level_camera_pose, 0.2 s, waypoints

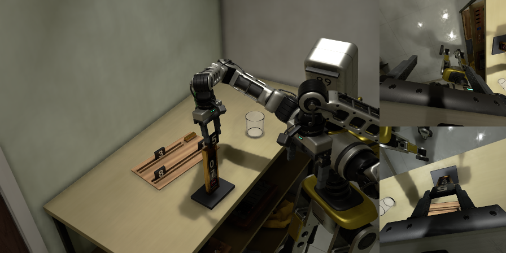R 2 856 1177, 10 99 -8, -65 0 -76, 54. L 225 679 762, 0 100 0, -39 0 92, 110. Base. Camera 1158, -5 57 82, 100 9 0
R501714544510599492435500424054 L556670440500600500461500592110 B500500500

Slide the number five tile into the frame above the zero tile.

R499715546510599492435500424050
